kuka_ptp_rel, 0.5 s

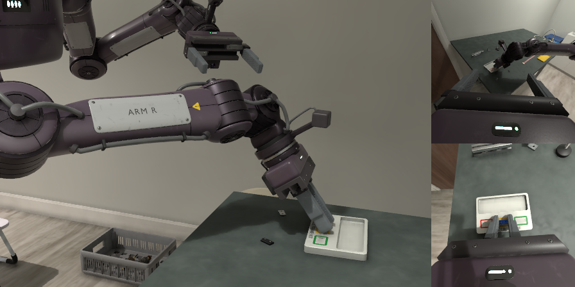R joints 39 7 -56 73 -18 -70 -105, 623 16 28, 57 -4 -82, -7 -100 0, 19. L joints -24 41 35 131 -65 11 -126, 425 219 247, 57 -74 -36, -78 -63 5, 110. Torso joints 743. Camera 625 -707 345, -23 94 -26, 97 24 0

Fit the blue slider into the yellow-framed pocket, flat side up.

R: GRIP(34.5)
